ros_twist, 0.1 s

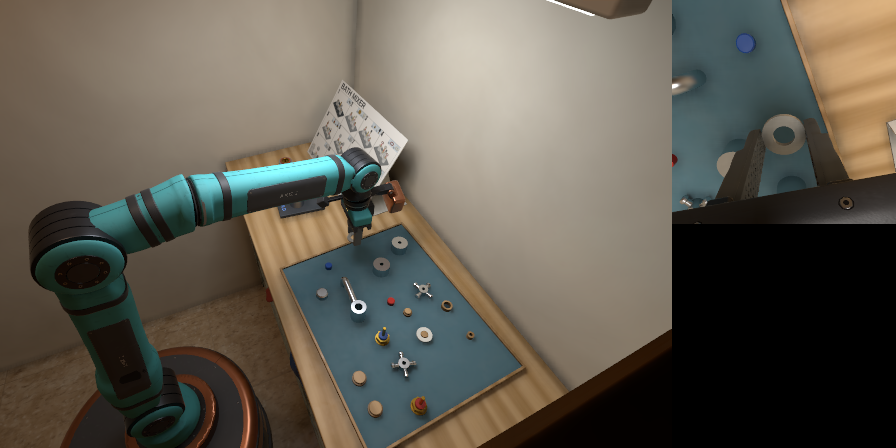R 691 -116 94, 0 0 -100, 43 90 0, 36. Camera 214 -563 825, 46 51 -73, 74 -67 0

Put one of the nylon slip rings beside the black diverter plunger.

twist: {linear: {x: 0.035, y: 0.219, z: 0.033}, angular: {x: 0.00, y: 0.00, z: 0.00}}
gripper: {position: 0.026}
